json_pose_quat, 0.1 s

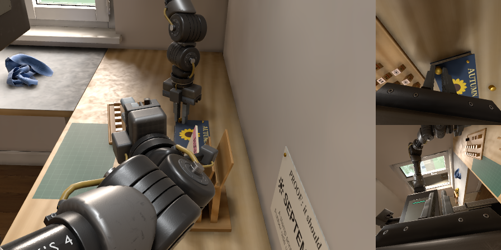R 392 -99 317, -40 92 0, 0 0 -100, 16. L 474 334 40, 0 0 -100, 87 -50 0, 17. Base. Camera 484 -581 602, 1 84 -54, 100 1 4
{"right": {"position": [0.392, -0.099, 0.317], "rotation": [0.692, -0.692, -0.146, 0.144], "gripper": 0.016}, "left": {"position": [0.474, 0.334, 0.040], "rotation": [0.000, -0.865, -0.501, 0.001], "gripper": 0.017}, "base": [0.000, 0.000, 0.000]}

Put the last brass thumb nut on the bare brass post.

{"right": {"rotation": [0.692, -0.692, -0.145, 0.144]}, "left": {"position": [0.474, 0.334, 0.041], "rotation": [0.000, -0.833, -0.553, 0.001], "gripper": 0.027}}
